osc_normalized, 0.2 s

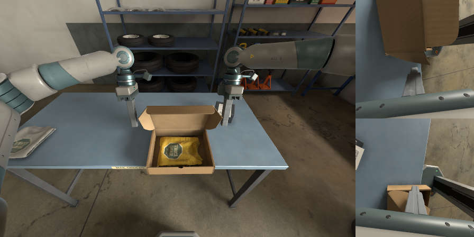R 549 -202 181, -33 2 -94, -94 2 33, 0. L 541 188 182, -33 -4 -94, -94 -6 33, 0. Base. Head 0 42. Camera 140 0 577, 74 0 -67, 0 -100 0

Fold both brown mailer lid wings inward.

[-0.006, 0.044, -0.007, 0.000, 0.000, 0.000, 1.00, -0.001, -0.047, -0.007, 0.000, 0.000, 0.000, 1.00, 0.000, 0.000, 0.000, 0.000, 0.000]
